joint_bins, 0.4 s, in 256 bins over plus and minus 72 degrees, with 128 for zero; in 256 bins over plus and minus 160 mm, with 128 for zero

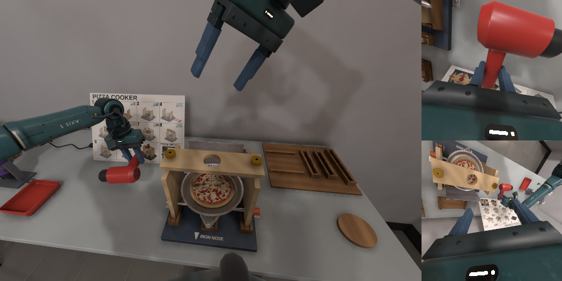R joints 116 22 -77 85 123 -86 42, 416 26 1209, 1 47 -88, -53 75 40, 88. L joints 82 55 -88 81 -87 83 -150, 514 332 868, -2 -13 -99, -8 99 -12, 30. Torso joints 357. Base. Camera 115 10 1298, 78 9 -61, 11 -99 0

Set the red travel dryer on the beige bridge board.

128 128 128 128 128 128 128 203 133 139 142 148 141 122 143 2 128 128 128 128
